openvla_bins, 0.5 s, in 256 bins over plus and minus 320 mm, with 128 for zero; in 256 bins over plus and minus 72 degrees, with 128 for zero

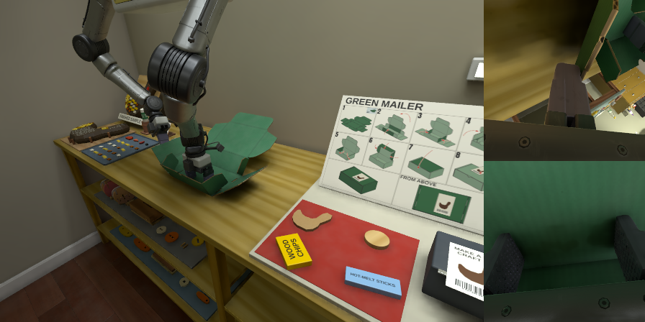R -152 67 915, 7 89 45, 75 25 -61, 90. L -330 -76 1074, 33 93 -14, 56 -32 -76, 0. Base. Camera 478, -7 -89 -45

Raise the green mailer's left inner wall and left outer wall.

128 128 128 128 128 128 244 145 121 106 141 122 122 0 128 128 128
